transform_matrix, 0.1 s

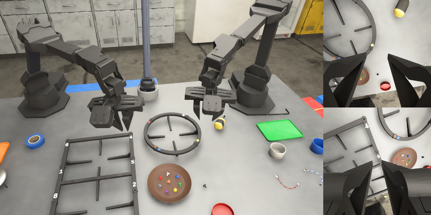R 390 -54 158, 3 13 -99, 16 98 13, 17. L 326 206 139, 1 0 -100, 18 98 0, 40. Camera 862 51 620, -78 1 -63, 2 100 0
right matrix: -0.987 0.157 0.027 0.390 0.159 0.979 0.126 -0.054 -0.006 0.129 -0.992 0.158; gripper: 0.017
left matrix: -0.984 0.180 0.007 0.326 0.180 0.984 0.002 0.206 -0.007 0.003 -1.000 0.139; gripper: 0.040

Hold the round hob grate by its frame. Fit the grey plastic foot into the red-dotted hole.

right matrix: -0.961 0.271 0.057 0.418 0.277 0.940 0.201 -0.029 0.001 0.209 -0.978 0.130
left matrix: -0.971 0.238 0.004 0.315 0.238 0.971 0.005 0.200 -0.002 0.006 -1.000 0.104
